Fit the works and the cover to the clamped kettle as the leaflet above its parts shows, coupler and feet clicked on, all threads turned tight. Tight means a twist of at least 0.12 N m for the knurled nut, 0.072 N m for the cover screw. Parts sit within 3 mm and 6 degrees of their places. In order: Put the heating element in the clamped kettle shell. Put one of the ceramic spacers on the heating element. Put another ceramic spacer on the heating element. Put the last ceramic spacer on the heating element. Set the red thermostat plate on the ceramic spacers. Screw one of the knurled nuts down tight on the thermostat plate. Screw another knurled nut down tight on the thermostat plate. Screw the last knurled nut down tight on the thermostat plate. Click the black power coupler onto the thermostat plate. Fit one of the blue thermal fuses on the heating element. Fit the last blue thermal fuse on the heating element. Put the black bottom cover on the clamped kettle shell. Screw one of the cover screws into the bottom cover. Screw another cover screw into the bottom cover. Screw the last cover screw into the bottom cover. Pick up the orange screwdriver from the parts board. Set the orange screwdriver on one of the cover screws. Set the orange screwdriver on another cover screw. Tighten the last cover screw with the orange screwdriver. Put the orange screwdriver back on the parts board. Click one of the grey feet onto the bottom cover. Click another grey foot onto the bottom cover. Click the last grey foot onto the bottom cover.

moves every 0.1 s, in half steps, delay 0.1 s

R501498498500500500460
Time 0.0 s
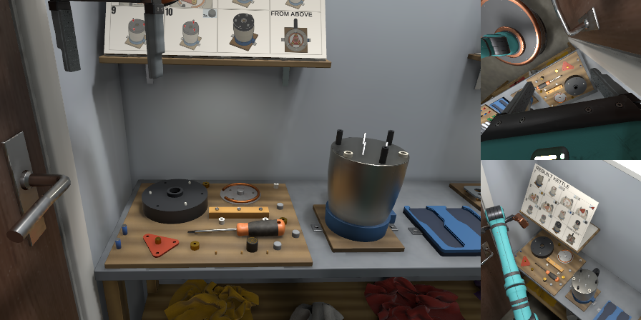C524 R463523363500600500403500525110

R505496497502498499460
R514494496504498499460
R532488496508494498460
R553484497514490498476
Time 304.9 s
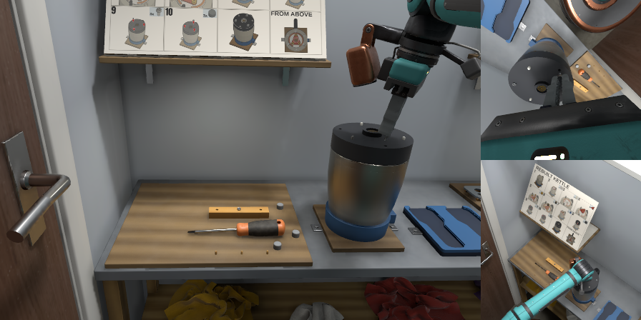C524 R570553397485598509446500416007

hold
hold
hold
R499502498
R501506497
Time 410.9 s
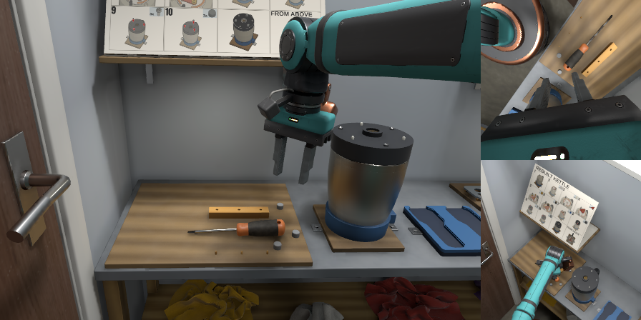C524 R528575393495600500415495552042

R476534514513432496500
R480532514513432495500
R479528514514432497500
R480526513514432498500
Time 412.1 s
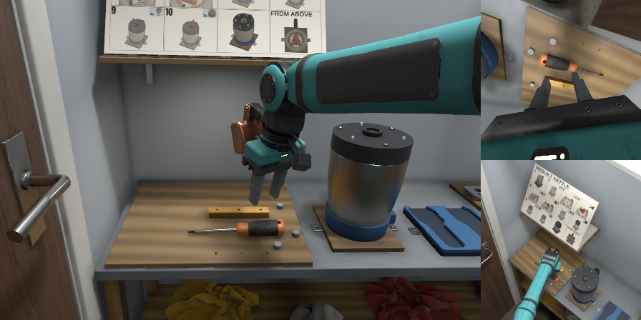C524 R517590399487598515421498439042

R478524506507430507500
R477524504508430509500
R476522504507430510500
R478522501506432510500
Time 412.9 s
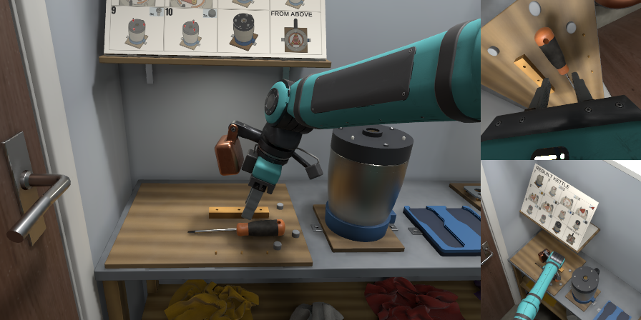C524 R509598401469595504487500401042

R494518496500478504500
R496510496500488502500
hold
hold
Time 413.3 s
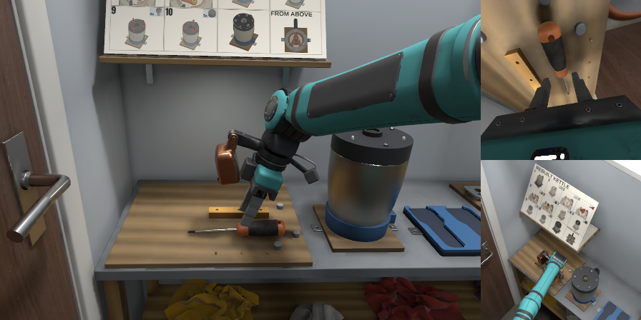C524 R508602401466594499503500400042

hold
E500497
E500481
E500454
E500428
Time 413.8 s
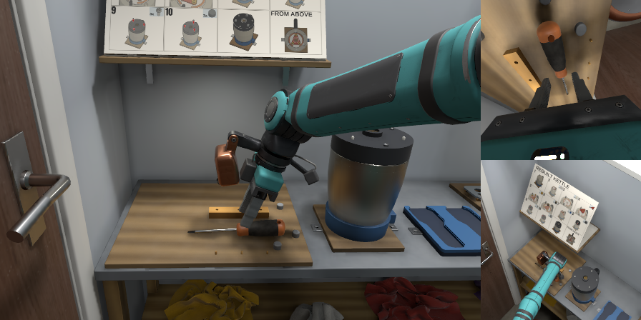C524 R508602401466594499504500400042

E500418
E500433
hold
hold
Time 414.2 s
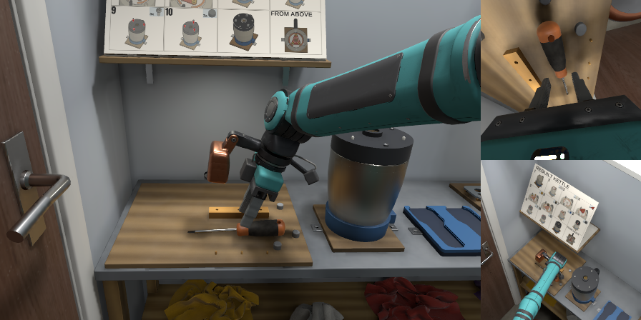C524 R508602401466594499504500400042

hold
hold
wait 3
R500504498
R500512498
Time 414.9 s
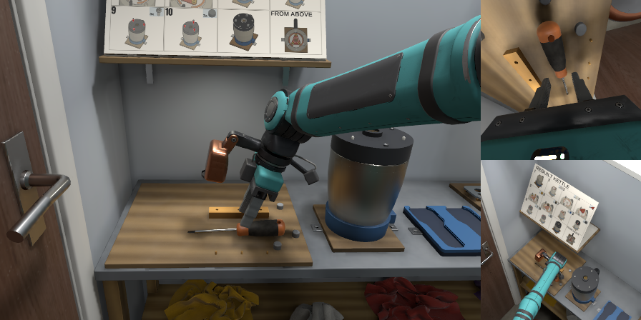C524 R508602401466594499504500400042

R500522496
R500526496
R500528496
R500528498
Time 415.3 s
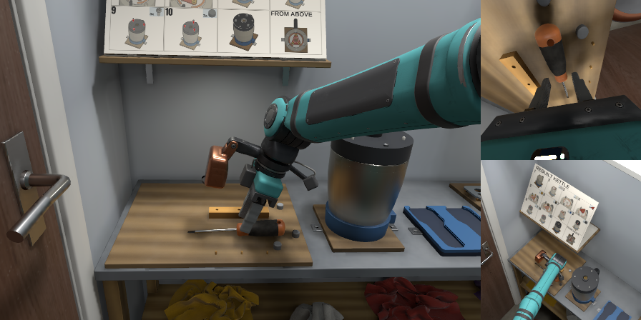C524 R508606400466594499504500400042

R500524500
R500520500
R500512498
hold
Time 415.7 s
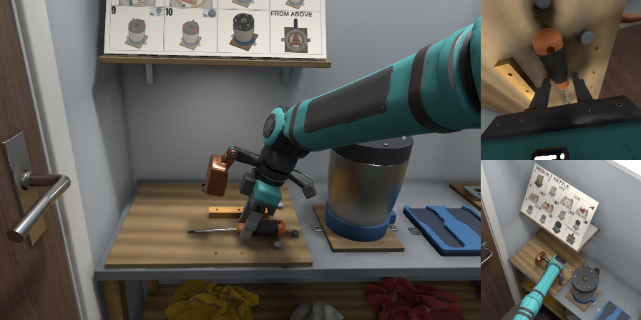C524 R508610401466594499504500400042

hold
R500498498500502500474
hold
hold
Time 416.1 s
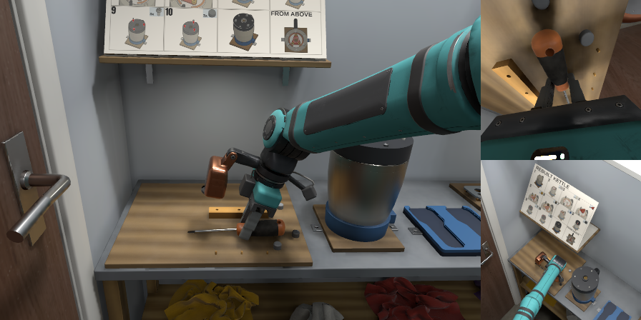C524 R508611400466594499504500400027

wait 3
R500490498
R502478498500498500500
R506458500500496496500
R512440502500492492500
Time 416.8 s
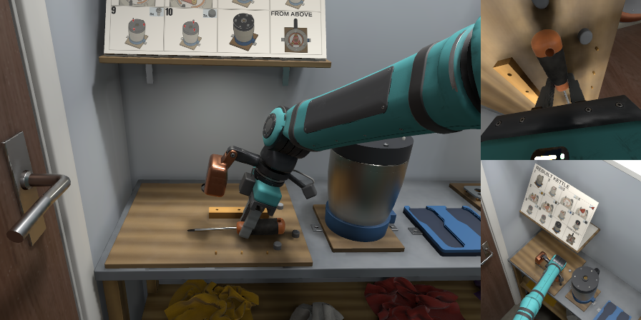C524 R508609400466594499504500400027

R526420505503484482500
R542404508504476470500
R557390510507466458500
R569384512512460451500
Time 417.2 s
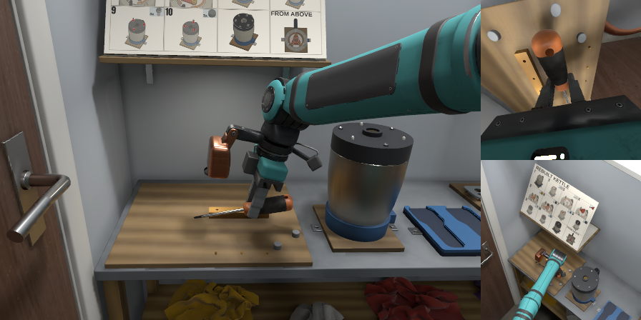C524 R512596402476597497513500401027

R577380513515456448500
R579378512518456449500
R581376514521456450500
R580376515524456451500
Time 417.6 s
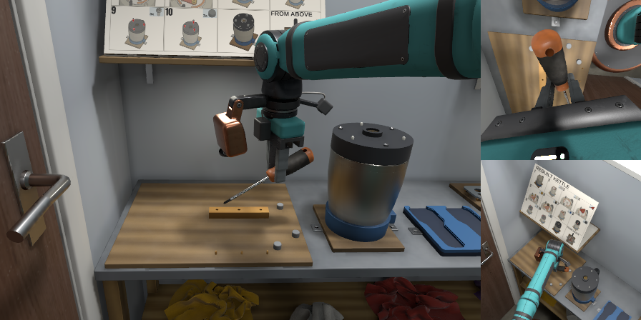C524 R525577404505600503538501407027

R582376517527456453500
R584376517530458457500
R583376518532458459500
R582376519535458461500
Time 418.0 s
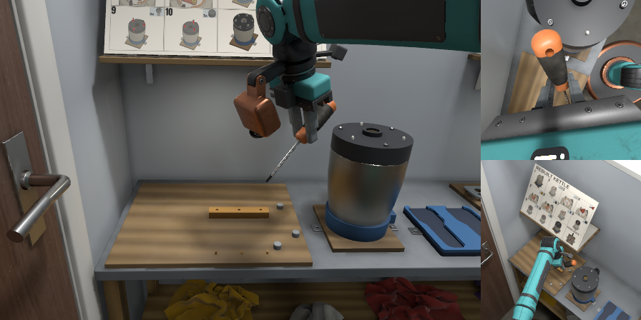C524 R538557407527594522560502420027

R582378522537458463500
R582382526538460467500
R583394528537462469500
R584408530539464472500
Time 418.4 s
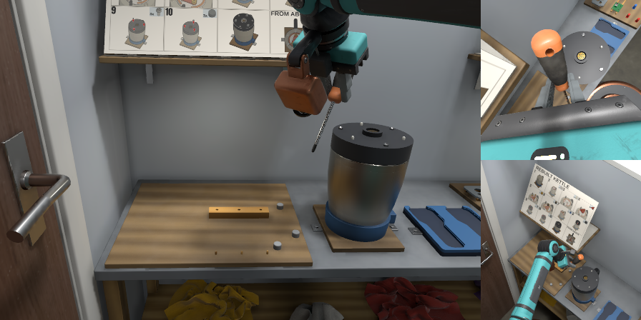C524 R552537411536580548578503437027

R590430532539466472500
R595448532538468474500
R597464532537470477500
R594474530537470480500
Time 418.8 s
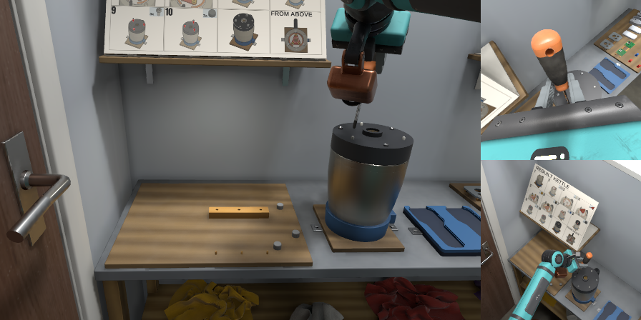C524 R567526417535563570589502454027

R587486526533474481500
R575498522530478484500
R558508516523484489500
R538516510516490492500
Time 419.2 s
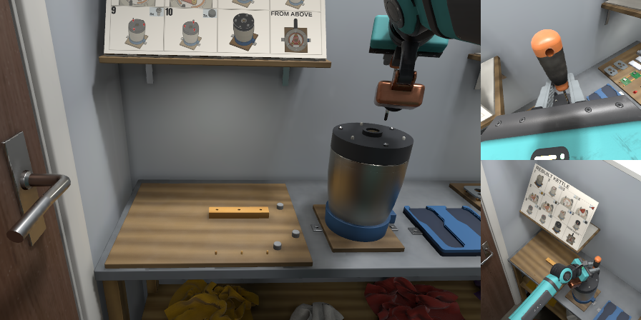C524 R581524421529545584595500468027

R518516504
R507512502504498499500
hold
hold
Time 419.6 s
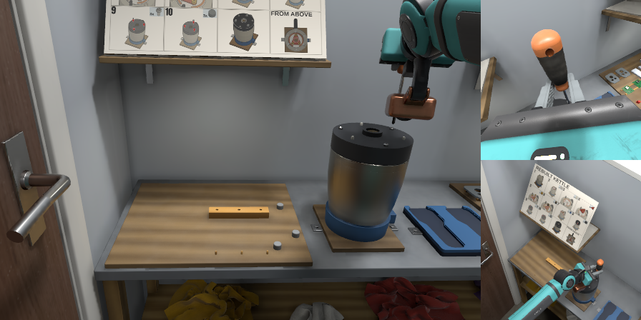C524 R585526422527540588596500471027

hold
R500498500500502500500
R500498500500506500500
R500500500500508500500
R500502500500510500500
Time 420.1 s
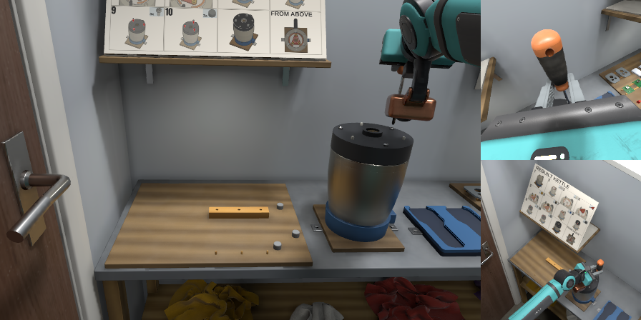C524 R585526422528540587595500470027

R500506500500508500500
R500508500
R500508500
R499508498
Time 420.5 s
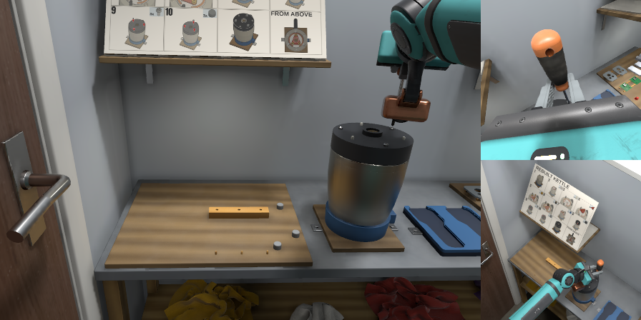C524 R585527422532540586594500465027

R499508498
R499506498500502500500
R500506500498510501500
R500506500496520501500
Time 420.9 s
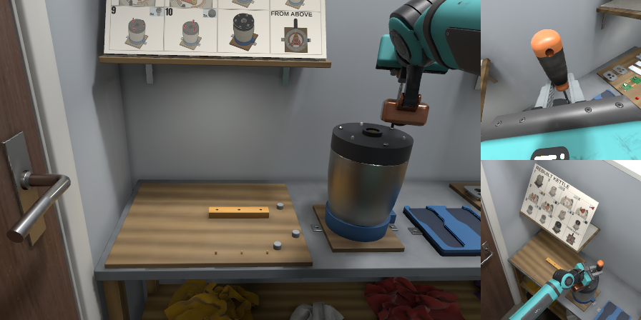C524 R585529422532539586594500465027

R500504500496526501500
R502504499498528501500
R502504499498530501500
R502504499498530501500
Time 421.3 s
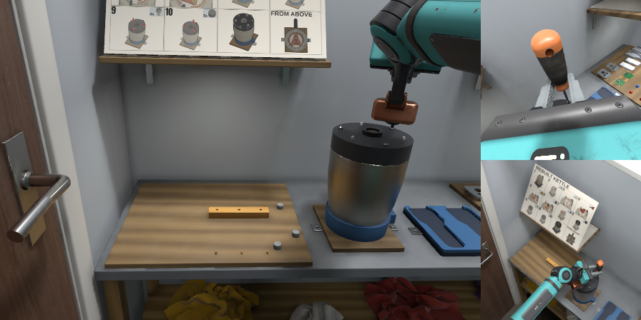C524 R585529422543540581589500454027

R501502497498530501500
R501502497501530502500
R500502497501530502500
R500502497500530500500
